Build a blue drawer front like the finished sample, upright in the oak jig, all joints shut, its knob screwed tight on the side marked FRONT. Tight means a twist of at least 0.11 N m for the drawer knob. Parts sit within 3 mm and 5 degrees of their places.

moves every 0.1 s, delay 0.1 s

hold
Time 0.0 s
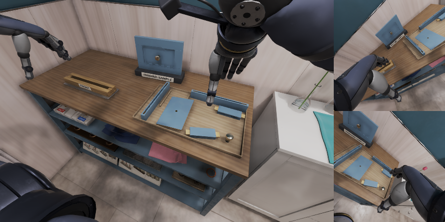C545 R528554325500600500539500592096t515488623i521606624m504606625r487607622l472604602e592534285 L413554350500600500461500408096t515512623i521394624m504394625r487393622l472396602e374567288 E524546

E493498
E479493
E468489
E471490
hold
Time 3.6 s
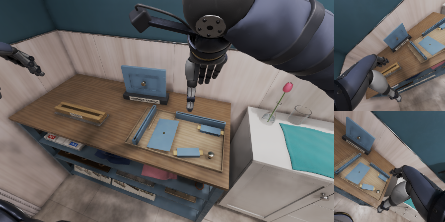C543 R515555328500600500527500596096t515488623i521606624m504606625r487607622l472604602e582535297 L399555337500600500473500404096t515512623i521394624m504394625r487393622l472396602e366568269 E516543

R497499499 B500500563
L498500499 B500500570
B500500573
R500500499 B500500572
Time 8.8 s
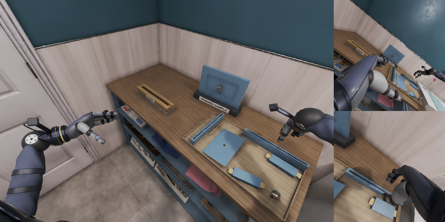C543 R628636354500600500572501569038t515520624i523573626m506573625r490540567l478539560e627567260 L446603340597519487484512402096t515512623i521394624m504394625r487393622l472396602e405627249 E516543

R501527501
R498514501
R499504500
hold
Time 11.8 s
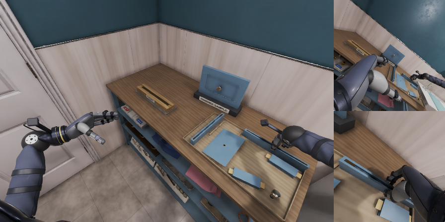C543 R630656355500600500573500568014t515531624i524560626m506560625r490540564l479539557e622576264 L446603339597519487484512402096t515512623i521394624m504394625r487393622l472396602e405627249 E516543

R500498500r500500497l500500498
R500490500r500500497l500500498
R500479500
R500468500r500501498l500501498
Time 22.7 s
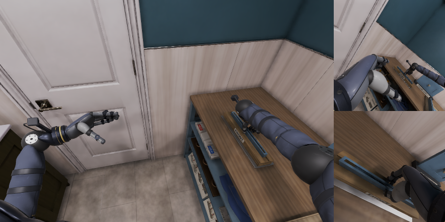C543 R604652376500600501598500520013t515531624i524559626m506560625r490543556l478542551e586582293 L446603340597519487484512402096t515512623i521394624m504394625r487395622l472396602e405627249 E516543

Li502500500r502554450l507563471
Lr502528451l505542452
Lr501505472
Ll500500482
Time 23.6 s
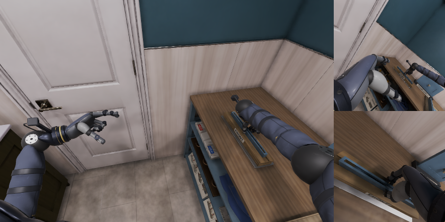C543 R605652376500600501598500520016t515529625i524560626m506560626r490543556l478542551e586582293 L446603340597519487484512402096t515512623i524395624m506394625r490460566l479461560e405627249 E516543

Rt500497500i500504500m500504500
Rt500493500i500509500m500507500r500499502l500499501
R500500499t500496500i500507500r500496504l501497503
Ri500504499r500499505l500499504
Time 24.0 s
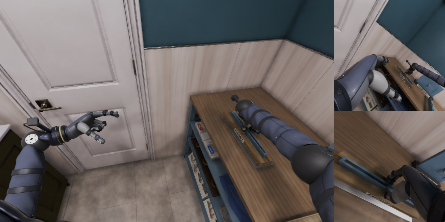C543 R604653376500600501598500520027t515524625i524567626m506566626r490543557l478541551e586582293 L446603340597519487484512402096t515512623i524395624m506394625r490460566l479461560e405627249 E516543

Rt500501499r500499503l500499503
Rt500501500r500501505l500499506
R500494500t500497500i500504500m500504500
R500483500e509489500
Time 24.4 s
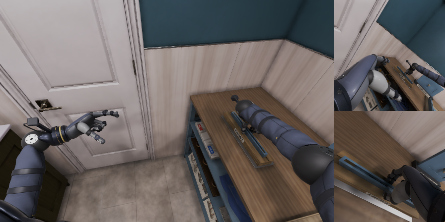C543 R604652376500600501598500520029t515524624i524569625m506569626r490541562l478539557e586582293 L446603340597519487484512402096t515512623i524395624m506394625r490460566l479461560e405627249 E516543

R500471501i500503500r500500502e513483500
R501463500r500499501
R500463500r500499501
R500470500r500499501
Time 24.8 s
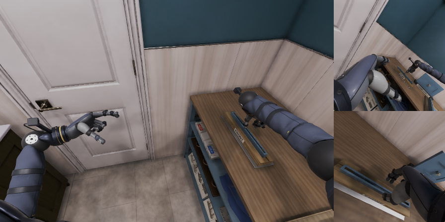C543 R605640376500600501598500520036t515521625i524572625m506573626r490541565l478539559e591576292 L446603340597519487484512402096t515512623i524395624m506394625r490460566l479461560e405627249 E516543

R500481500
R500492500
hold
hold
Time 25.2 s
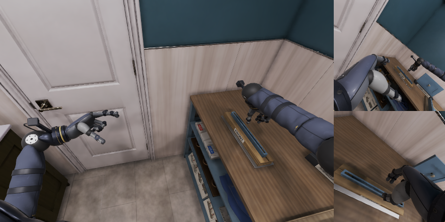C543 R604633376500600501598500520036t515521625i524572625m506573626r490540566l478539559e594572292 L446603340597519487484512402096t515512623i524395624m506394625r490460566l479461560e405627249 E516543

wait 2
B500500497
B500500492
B500500485
B500500479
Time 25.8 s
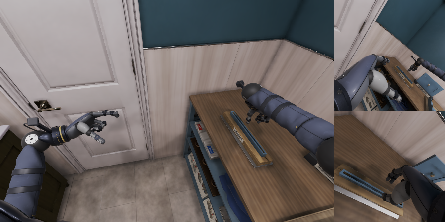C543 R604633376500600501598500520036t515521625i524572625m506573626r490540566l478539559e594572292 L446603340597519487484512402096t515512623i524395624m506394625r490460566l479461560e406627249 E516543

R502500499 B500500473
L501500500 B500500468
L501500500 B500500463
B500500458
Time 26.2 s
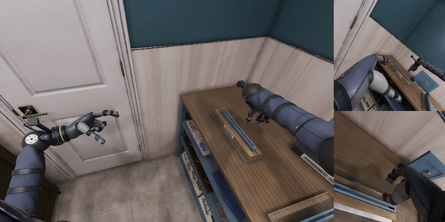C543 R605633376500600501598500520036t515521625i524572625m506573626r490540566l478539559e595572290 L446603340597519487484512402096t515512623i524395624m506394625r490460566l479461560e406627250 E516543

B500500452
R501500499 L501499500 B500500447
B500500443
B500500439
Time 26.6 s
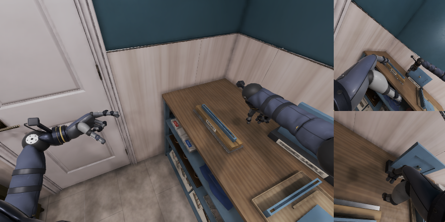C543 R605633376500600501598500520036t515521625i524572625m506573626r490540566l478539559e595572291 L446603340597519487484512402096t515512623i524395624m506394625r490460566l479461560e406627249 E516543

B500500434
B500500430
R501500499 L501500500 B500500427
B500500425
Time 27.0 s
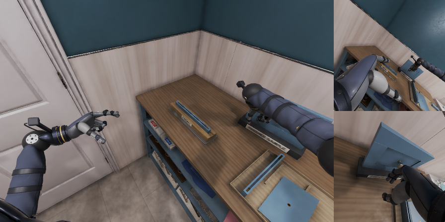C543 R605633376500600501598500520036t515521625i524572625m506573626r490540566l478539559e597572289 L446603340597519487484512402096t515512623i524395624m506394625r490460566l479461560e406627251 E516543

B500500422
B500500420
B500500417
B500500416
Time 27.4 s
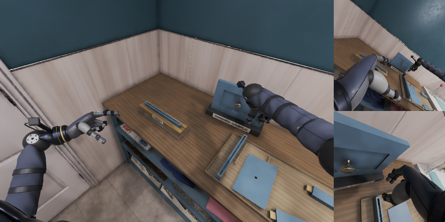C543 R605633376500600501598500520036t515521625i524572625m506573626r490540566l478539559e595572291 L446603340597519487484512402096t515512623i524395624m506394625r490460566l479461560e405627249 E516543

R500499499500501500500 B500500415
B500500415
R500499500 B500500414
B500500414
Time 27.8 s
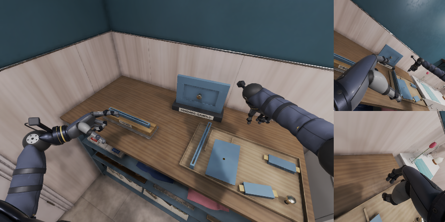C543 R605633376500600501598500519036t515521625i524572625m506573626r490540566l478539559e595572291 L446603340597519487484512402096t515512623i524395624m506394625r490460566l479461560e405627249 E516543

B500500415
B500500416
B500500417
B500500419
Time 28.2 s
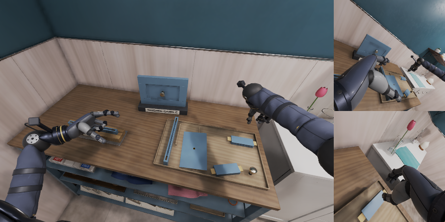C543 R605633376500600501598500519036t515521625i524572625m506573626r490540566l478539559e595572291 L446603340597519487484512402096t515512623i524395624m506394625r490460566l479461560e405627249 E516543

B500500422
B500500425
B500500428
B500500431
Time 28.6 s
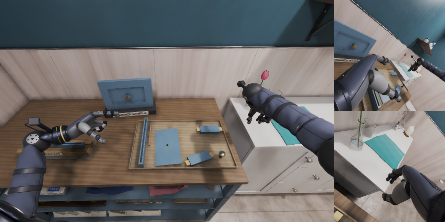C543 R605633376500600501598500519036t515521625i524572625m506573626r490540566l478539559e595572291 L446603340597519487484512402096t515512623i524395624m506394625r490460566l479461560e405627249 E516543

B500500434
R499500500 B500500439
B500500444
L499500499 B500500448
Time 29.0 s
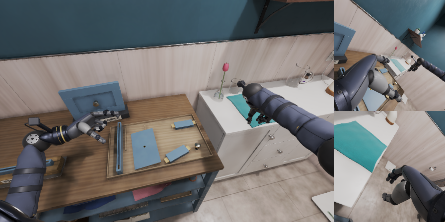C543 R605633376499600501598500519036t515521625i524572625m506573626r490540566l478539559e594572291 L446603340597519487484512402096t515512623i524395624m506394625r490460566l479461560e405627249 E516543

B500500452
B500500458
B500500464
R499500500500499500500 B500500469
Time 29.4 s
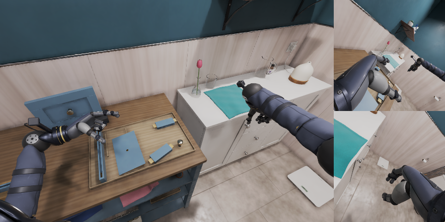C543 R605633376500600501598500519036t515521625i524572625m506573626r490540566l478539559e594572291 L446603340597519487484512402096t515512623i524395624m506394625r490460566l479461560e405627249 E516543

L499500500 B500500474
B500500480
R499499501 B500500487
L499500499 B500500493
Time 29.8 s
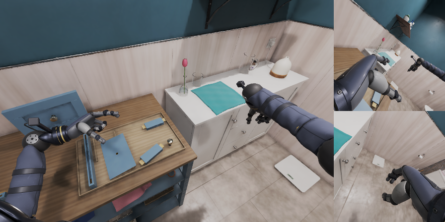C543 R605633376499600501598500520036t515521625i524572625m506573626r490540566l478539559e595572291 L446603340597519487484512402096t515512623i524395624m506394625r490460566l479461560e405627249 E516543

hold
R499500500 L499500500
hold
hold
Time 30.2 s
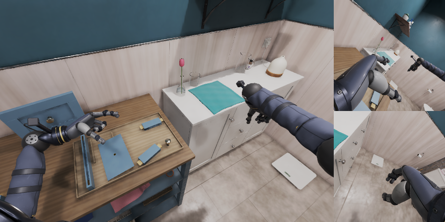C543 R604633376499600501598500520036t515521625i524572625m506573626r490540566l478539559e594572292 L446603340597519487484512402096t515512623i524395624m506394625r490460566l479461560e405627249 E516543

R501500497502499504500 L503503505499498504500t500498501i500504501m500502500
R502499494504498509500 L506506511498497508500t500490501i500514501m500511500
R504499491506497513500 L510508515498495512500t500489501i500514501m500512500
R504499490508497515500 L513510519497493515500t500487501i500511500m500512500
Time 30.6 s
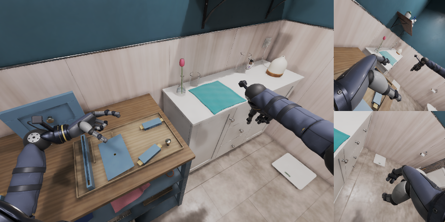C543 R605633375493600503598506521036t515521625i524572625m506573626r490540566l478539559e599573289 L447605342596525488486510402095t515509624i524400626m506397625r490460566l479461560e404626250 E516543

R504499489509497516500 L514511522496493516500t500488500i500503500m500512500
R504499488509496517500 L513511522496493516500t500495500i500504500m500505500
R504499488509496517500 L513512522497493516500t500495500i500504500m500505500
R504499488509496517500 L514512522497493517500
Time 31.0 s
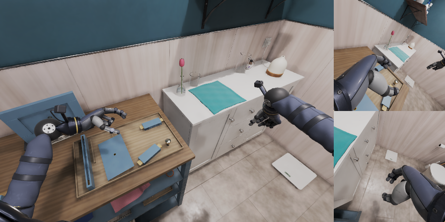C543 R605632371470594515593525528036t515521625i524572625m506573626r490540566l478539559e612575277 L452610351589546495494502400068t515494624i524411626m506412625r490460566l479461560e398622257 E516543

R503498487510496516500 L514512523496492517500t500494500i499500500m500503500l500500499
R503497486512496515500e522505465 L514512523496492516500t501483499i499506500m500508499r500500498l500500498
R503496486513496514500 L514512522497493516500t500496500i500502500m500503500r500500499l500500499
R503496485514496513500 L514512522497493517500t500504500i501500500m500499500r500500501l500500501
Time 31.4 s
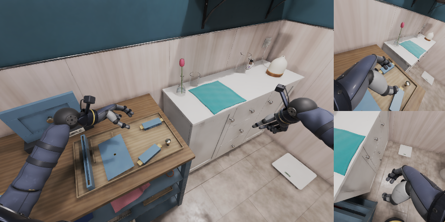C543 R605631366448581526583541539036t515521625i524572625m506573626r490540566l478539559e622578263 L458617362575566501505495400057t515488625i523414626m506416625r490460566l479461559e396618268 E516543

R503495485515497512500 L514513523496493517500t499509500r500500501l500500501e516498535
R503495484515497511500 L514513523496493517500
R502494484516497511500 L515513523497493517500
R501494483516498510500 L515513523497492516500
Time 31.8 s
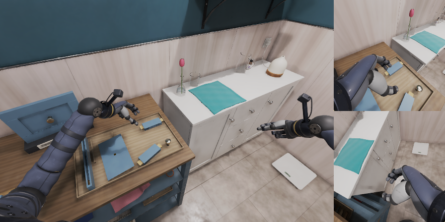C543 R606628360433563538572545552036t515521625i524572625m506573626r490540566l478539559e629581248 L463623372556582503516492402061t515491624i524415626m506415625r490460566l478461560e402616284 E516543

R501493481517498509500 L515513523497492516500
R501491479517497509500 L515513523497493517500
R501488473517496508500 L515513523496493517500
R500487469518496506500 L515513522496493516500
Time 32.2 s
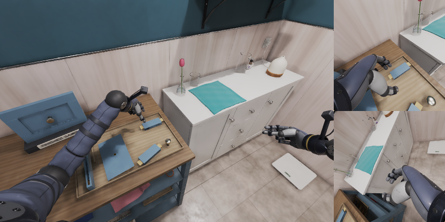C543 R606624352424542549564540565036t515521625i524572625m506573626r490540566l478539559e632582233 L469629382534594503529493405061t515491624i524415626m506415625r490460566l478461560e414615298 E516543

R499486468516496504500 L513511519497494514500
R498486469513496503500 L511510517498495512500
R497486470512496502500 L510510516498496511500
R497487468512496501500 L510511516498496511500
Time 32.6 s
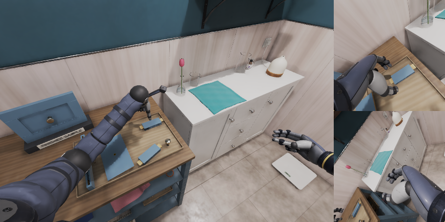C543 R606617339419525553558528577036t515521625i524572625m506573626r490540566l478539559e632583216 L474635391513599500539495408061t515491624i524415626m506415625r490460566l478461560e427611309 E516543

R497487466512495500500e487516464 L510512516498495511500
R496486463512494498500 L510516514498495511500
R494484456513492496500e475524460 L509526510499497508500
R493484450513491495500e467530458 L505534506499498505500
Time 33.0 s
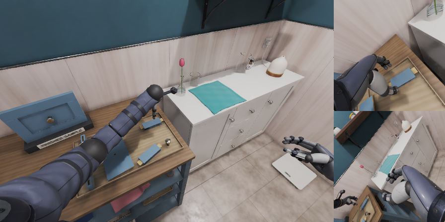C543 R605611324416517551553513583036t515521625i524572625m506573626r490540566l478539559e627589200 L477640398497600496546498411061t515491624i524415626m506415625r490460566l478461560e439607315 E516543

R493486448511490493500e468524461 L501532503
R492488452509490492500e473514468 L500524501
R493491463507492494500e479509477 L500513500
R495494475505494496500e486506486 L499504499
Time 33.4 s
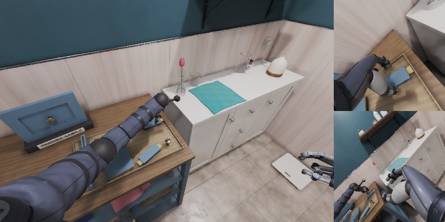C543 R603604303412518543543494590036t515521625i524572625m506573626r490540566l478539559e615597183 L479653400492600495548499412061t515491624i524415626m506415625r490460566l478461560e445608315 E516543

R498497488503496498500e493504494
Re498502499
hold
hold
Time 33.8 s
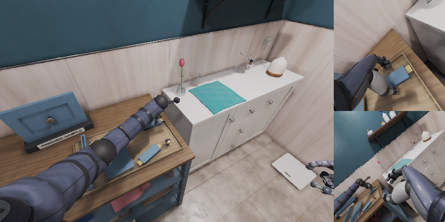C543 R601603296410520540538487592036t515521625i524572625m506573626r490540566l478539559e612598180 L478654399492600495548500412061t515491624i524415626m506415625r490460566l478461560e445608315 E516543

L500508500
L500516500
L500519500
L500517500
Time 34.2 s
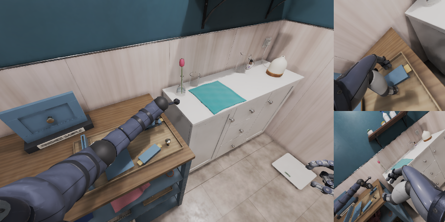C543 R601603296410520539537488592036t515521625i524572625m506573626r490540566l478539559e612599180 L478658399492600495548500412061t515491624i524415626m506415625r490460566l478461560e445609314 E516543

L500511499
hold
hold
Lt500495500i500504500m500504500
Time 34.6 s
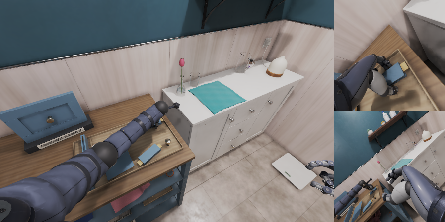C543 R601603296410520539537488592036t515521625i524572625m506573626r490540566l478539559e612599180 L478662399492600495548500412061t515491624i524415626m506415625r490460566l478461560e446610313 E516543

Lt500494500m500505500
Lt500494500i500504500
Lt500495500i500505500m500505500
Lt500496500i500505500m500505500
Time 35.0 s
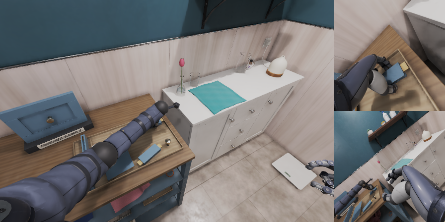C543 R601603296410520539537488592036t515521625i524572625m506573626r490540566l478539559e612599180 L478662399492600495548500412052t515486624i524419626m506420625r490460566l478461560e446610313 E516543

Lt500496500i500505500m500505500
Lt500496500i500506500m500505500
Li500506500m500505500
Lt500501500i500506500m501500500
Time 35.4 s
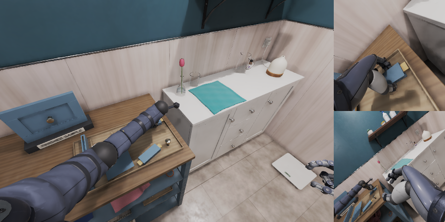C543 R601603296410520539537488592036t515521625i524572625m506573626r490540566l478539559e612599180 L478662399492600495548500412042t515482624i524425626m506425625r490460566l478461560e446610313 E516543

Lt500493499i499503499m500503499
Lt501483497i499506498m500506498r500500497l501500497
Lt502476495i499508498m500510497
L500498500i499510498r500500497
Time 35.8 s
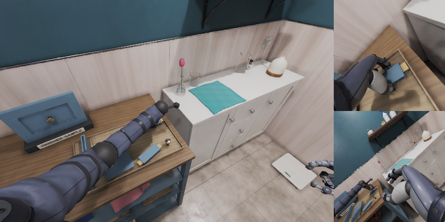C543 R601603296410520539537488592036t515521625i524572625m506573626r490540566l478539559e612599180 L478662399492600495548500412040t515482624i524426625m506426625r490460565l479461559e446610313 E516543

L500491500i499512498m500511497r500500497l501499497
L500482500
L500472500r500500497
L500465500t502479495r500499497l500500498
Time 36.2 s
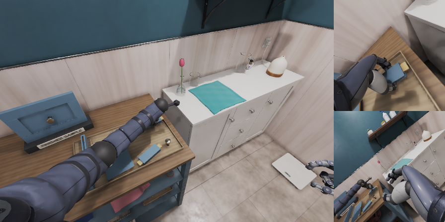C543 R601603296410520539537488592036t515521625i524572625m506573626r490540566l478539559e612599180 L478657399492600495548500412039t515480624i524427625m507426625r490460561l479460555e445609314 E516543

L500459500e492489509
L499457500r500499497l500500498e493487510
L499464500
L500474500500500500500
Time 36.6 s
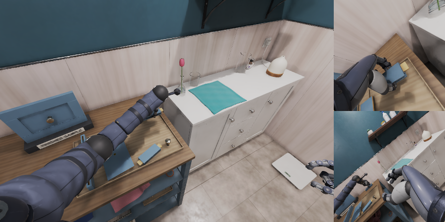C543 R601603296410520539537488592036t515521625i524572625m506573626r490540566l478539559e612599180 L478640399492600496548500412039t515480624i524427625m507426625r490459558l479460553e443605317 E516543

L500487500r500499499l500499499
hold
hold
L500499500r499499499l500499499
B500500505
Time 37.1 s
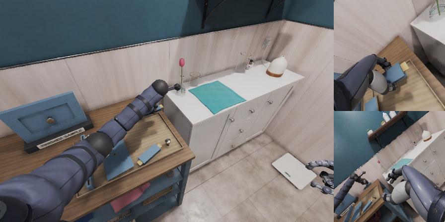C543 R601603296410520539537488592036t515521625i524572625m506573626r490540566l478539559e612599180 L478635399492600496548500412039t515480624i524427625m507426625r490458557l478459552e442603318 E516543

R500500499 B500500515
B500500527
R498500501 L498501501 B500500538
L497501501 B500500548
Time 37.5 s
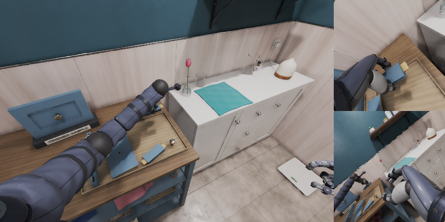C543 R601603296410520539537488592036t515521625i524572625m506573626r490540566l478539559e611599178 L478635399492600496548500412039t515480624i524427625m507426625r490458556l478458551e444603319 E516543

B500500557
B500500564
R499499500 L499499499 B500500569
B500500574
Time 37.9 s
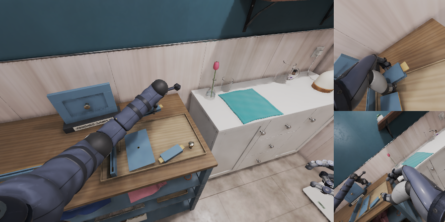C543 R601603296410520539537488592036t515521625i524572625m506573626r490540566l478539559e610599177 L478635399492600496548500412039t515480624i524427625m507426625r490458556l478458551e445603320 E516543

R499500501 B500500577
B500500579
B500500579
B500500577
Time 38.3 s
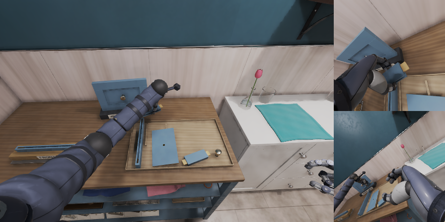C543 R601603297410520539537488592036t515521625i524572625m506573626r490540566l478539559e611599176 L478635399492600496548500412039t515480624i524427625m507426625r490458556l478458551e445603320 E516543

B500500573
B500500568
B500500562
B500500555
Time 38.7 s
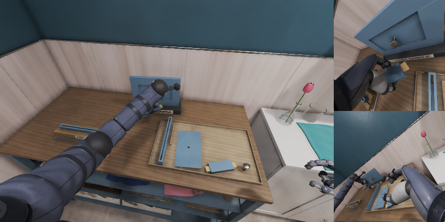C543 R601603297410520539537488592036t515521625i524572625m506573626r490540566l478539559e612599180 L478635399493600496548500412039t515480624i524427625m507426625r490458556l478458551e442603318 E516543

R501500499 B500500546
R501500498 L501500500 B500500535
B500500524
L502499499 B500500513
